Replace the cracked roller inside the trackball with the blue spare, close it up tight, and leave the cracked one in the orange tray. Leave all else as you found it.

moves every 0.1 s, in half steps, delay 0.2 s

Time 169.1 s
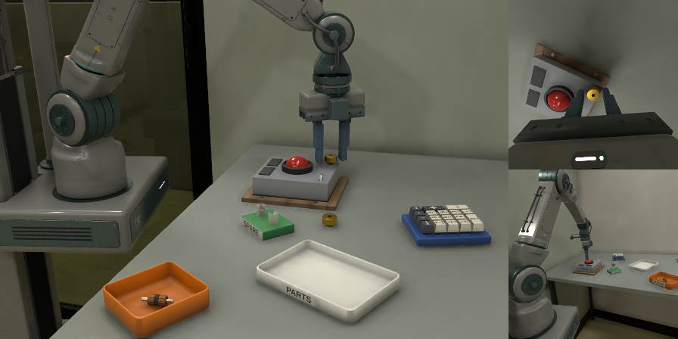C519 R535586502500600500597500522035e458484509

R500500500500400500500
R500500500500416500500
R500498500500436502500
R500498500500464500500
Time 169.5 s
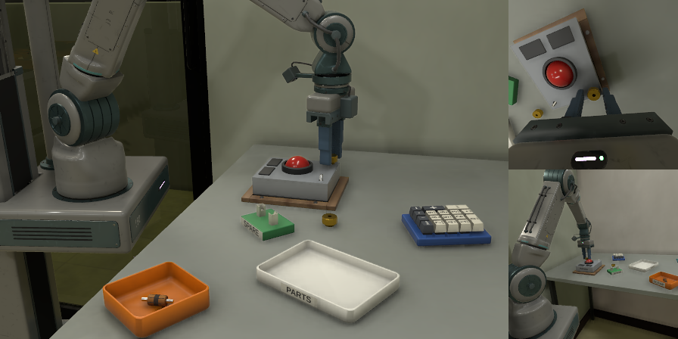C519 R535586502500600500545500589035e457485503

R500500500500488500500
hold
hold
R500500500500500500491
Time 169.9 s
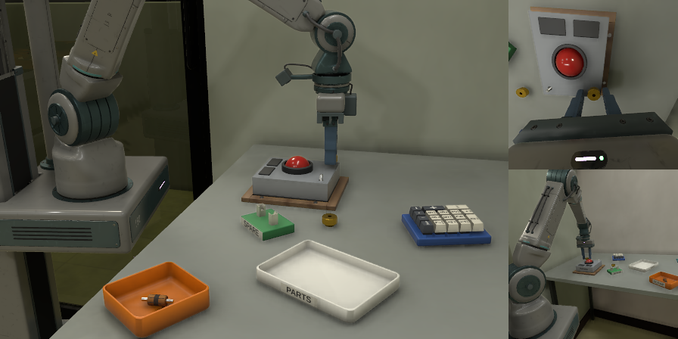C519 R535586502500600500516500599035e457485501

hold
hold
R500500500500500500491
hold
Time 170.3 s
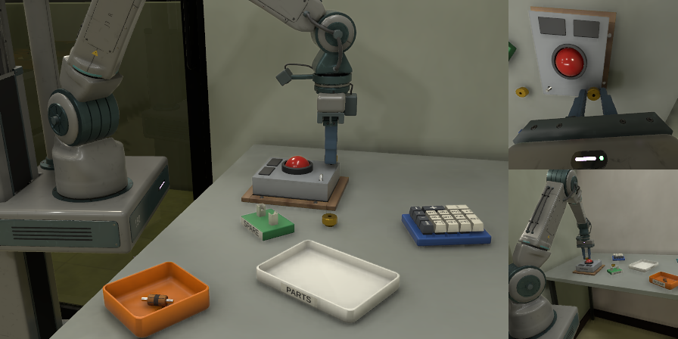C519 R535586502500600500515500599026e457486501

hold
R500500498500506500500
R500500498500526500491
R500500498500550500500
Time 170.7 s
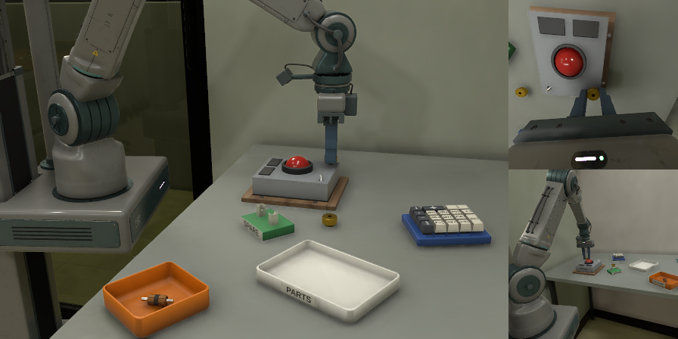C519 R535586503500600500515500599023e457486501

R500500498500578500500
R500500498500596498500
R500500500500602498500
R500500500500604498500
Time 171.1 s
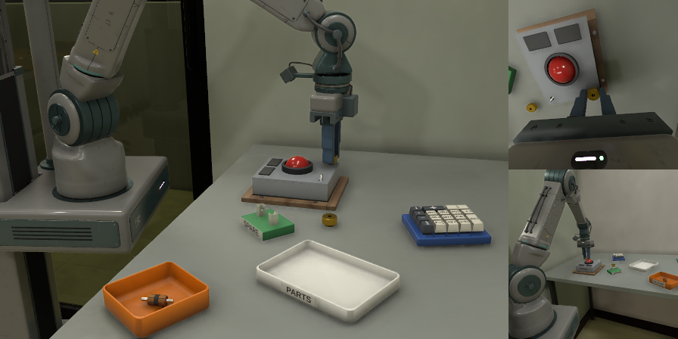C519 R535586503500600500550500587023e458485504

R500500500502604498500
R500500500502604498500
R500500500500604498500
R500500500500604498500
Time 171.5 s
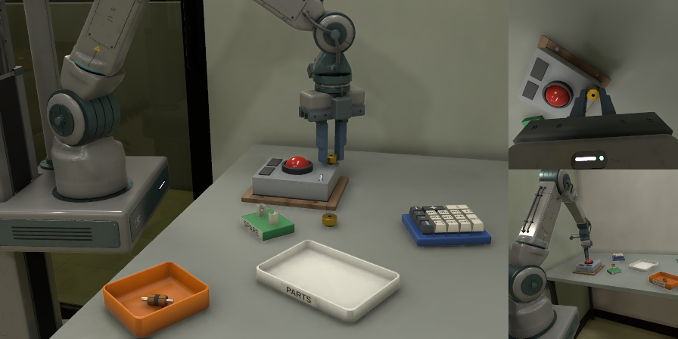C519 R535586503499600500593501536023e458484509

R500500500500604498500
R500500500500604498500
R500500500500604498500
R500500500500604498500
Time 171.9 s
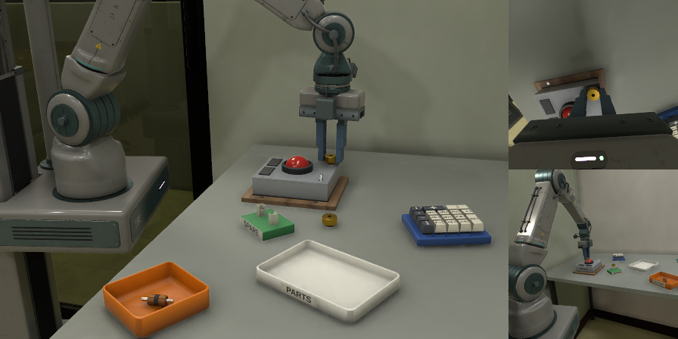C519 R535586502499600500587501451023e459483514

R500500500500604498500
R500500500500604498500
R502500500500604498500
R502500500500604498500
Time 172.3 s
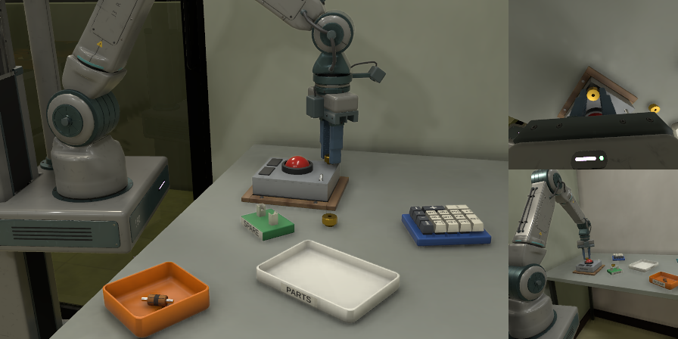C519 R535586502499600500526500403023e460483518

R502500500500604498500
R502500500500604498500
R502500500500604498500
R502500500500604498500
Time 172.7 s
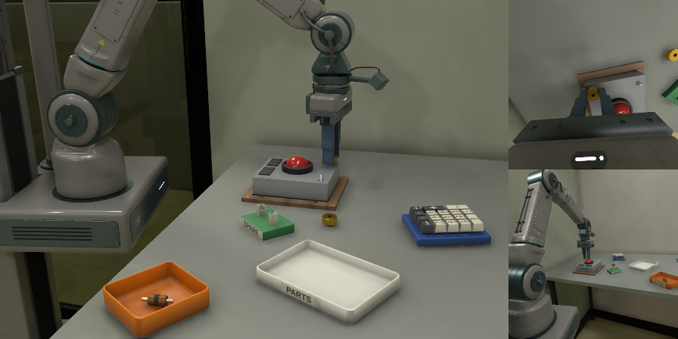C519 R535586502499600500450500413023e461483523

R502500500502604498500
R500500500502604498500
R500500500500604498500
R500500500500604498500
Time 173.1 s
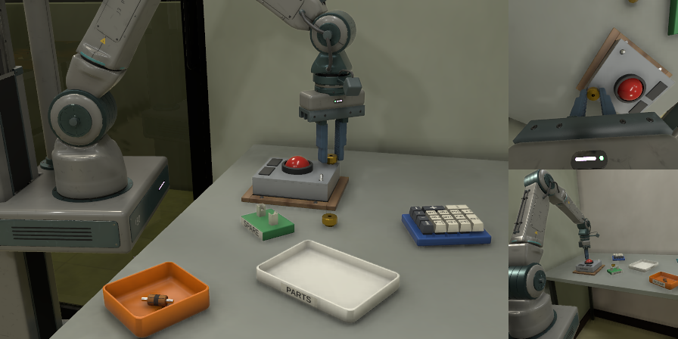C519 R535586502499600500403499475023e462484527

R500500500500604498500
R500500500500602498500
R500500500500586498500
R500500500500564498500
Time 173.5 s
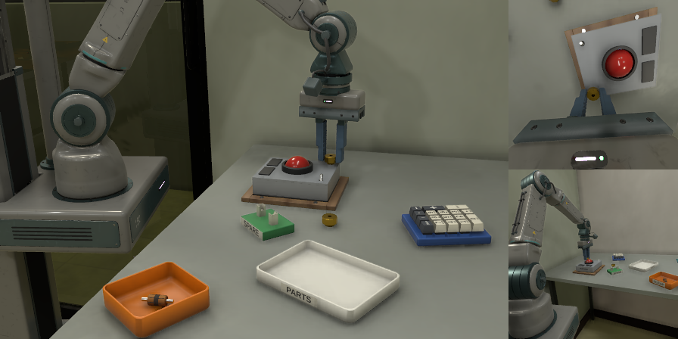C519 R535586502499600500414499551023e464484532

R500500500500536498500
hold
hold
R500500500500500498512
